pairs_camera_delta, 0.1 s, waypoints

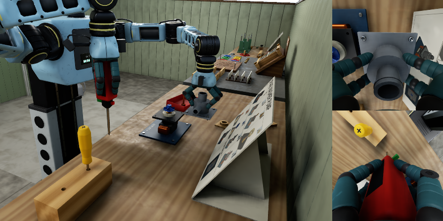R -155 -59 642, -4 91 42, -36 -40 84, 17, tips 19 -16 129, 19 17 130, -19 18 130, -19 -17 130. L 131 -16 918, -3 92 39, 91 19 -37, 41, tips 19 29 115, 19 -28 116, -19 -29 116, -19 30 116. Base. Camera 1326, 5 -92 -39

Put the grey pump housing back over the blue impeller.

R: position x=+0 y=-1 z=+0 rotation rx=+0.5 ry=-0.5 rz=-0.3 grip=-14 thumb thumb_x=-1 thumb_y=+28 thumb_z=-17 index index_x=+2 index_y=-42 index_z=-32 middle middle_x=+0 middle_y=-43 middle_z=-31 ring ring_x=+0 ring_y=+43 ring_z=-32 | L: position x=-78 y=-41 z=+21 rotation rx=+0.3 ry=-0.7 rz=+0.4 grip=-15 thumb thumb_x=+0 thumb_y=-12 thumb_z=-6 index index_x=+0 index_y=+17 index_z=-8 middle middle_x=+0 middle_y=+18 middle_z=-8 ring ring_x=+0 ring_y=-20 ring_z=-9
